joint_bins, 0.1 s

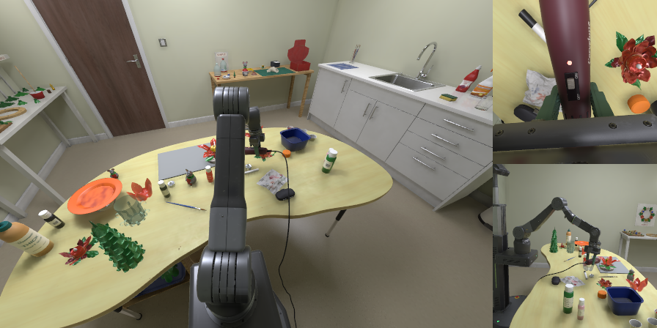R joints 13 59 55 -10 69 -72, 670 -245 136, -8 -15 -99, 89 -45 0, 40. Torso joints 448. Base. Camera -85 -18 738, 73 -15 -66, -20 -98 0

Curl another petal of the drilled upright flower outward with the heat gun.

128 128 128 128 128 128 0 128 128 128 128
